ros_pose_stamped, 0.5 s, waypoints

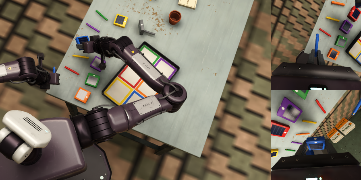R 506 -296 131, 51 38 -77, -7 91 40, 59. L 393 -110 106, 13 -24 -96, -38 -91 18, 9. Camera -97 -175 1561, 22 -18 -96, -34 -94 10
right_pose: {position: {x: 0.5059, y: -0.2962, z: 0.1306}, orientation: {x: 0.022, y: 0.941, z: 0.209, w: 0.267}}
right_gripper: {position: 0.0592}
left_pose: {position: {x: 0.3928, y: -0.1096, z: 0.1061}, orientation: {x: 0.973, y: -0.188, z: 0.085, w: 0.107}}
left_gripper: {position: 0.0087}

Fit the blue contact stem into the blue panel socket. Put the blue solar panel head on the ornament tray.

right_pose: {position: {x: 0.4558, y: -0.2121, z: 0.1737}, orientation: {x: -0.175, y: 0.869, z: 0.372, w: 0.276}}
right_gripper: {position: 0.0471}
left_pose: {position: {x: 0.4097, y: -0.0875, z: 0.1363}, orientation: {x: 0.874, y: -0.440, z: 0.127, w: 0.165}}
left_gripper: {position: 0.0000}
